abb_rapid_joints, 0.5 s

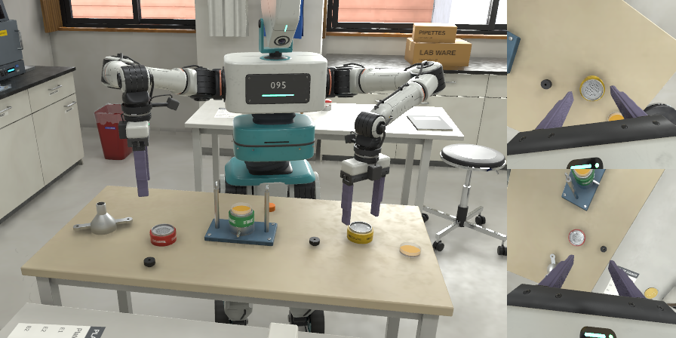R joints 114 51 -107 73 -76 97 -74, 530 -380 202, 0 0 -100, 100 9 0, 85. L joints 105 36 -113 94 102 -75 78, 491 188 69, -1 0 -100, -42 91 0, 91. Torso joints 315. Base. Camera 1654 -201 693, -92 8 -38, 8 100 0
T_ROB_R: MoveAbsJ [114.2,50.6,-106.6,73.0,-76.2,96.8,-74.0], vmax, fine, tool0;
T_ROB_R: g_MoveTo 85.4;
T_ROB_L: MoveAbsJ [105.2,36.5,-113.5,93.8,102.0,-75.3,77.9], vmax, fine, tool0;
T_ROB_L: g_MoveTo 91.1;
Set_torso [315.3];
Set_base [0.0,0.0,0.0];

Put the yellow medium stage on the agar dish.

T_ROB_L: MoveAbsJ [103.9,36.6,-114.0,93.9,100.7,-74.2,78.1], vmax, fine, tool0;
